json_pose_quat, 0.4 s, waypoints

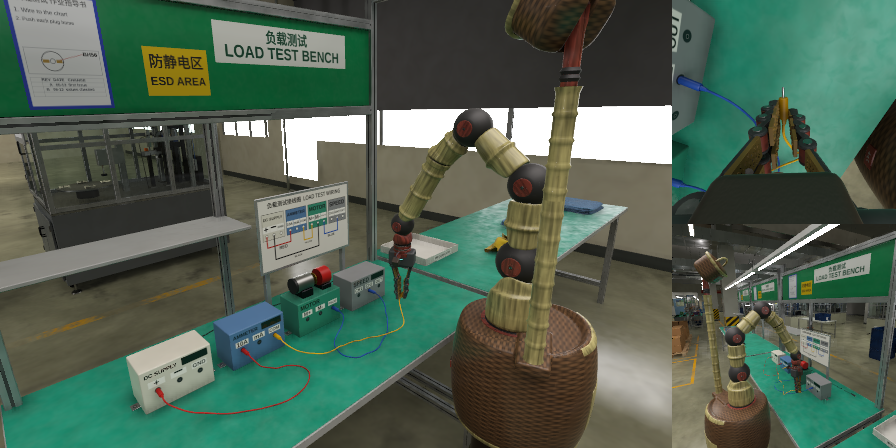R 426 -143 99, 1 -5 -100, -100 -9 0, 11. Base. Camera 1 1168 785, 45 -85 -29, -89 -46 -3
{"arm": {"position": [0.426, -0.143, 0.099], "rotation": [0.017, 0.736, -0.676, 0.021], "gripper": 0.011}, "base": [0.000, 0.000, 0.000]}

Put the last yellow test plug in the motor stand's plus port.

{"arm": {"position": [0.502, -0.016, 0.104], "rotation": [0.010, 0.881, -0.472, 0.021], "gripper": 0.000}}
